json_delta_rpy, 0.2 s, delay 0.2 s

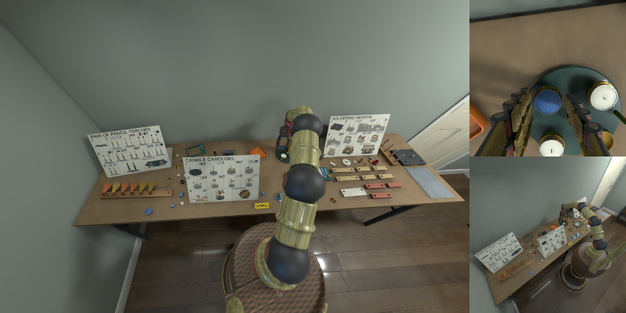R 646 -455 53, 0 0 -100, -38 -93 0, 48. Base. Camera 50 158 938, 57 -22 -79, -36 -93 0

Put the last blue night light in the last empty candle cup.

{"arm": {"position": {"x": 0.3, "y": 1.0, "z": 38.0}, "rotation": {"roll": -0.1, "pitch": -0.2, "yaw": 0.0}}}
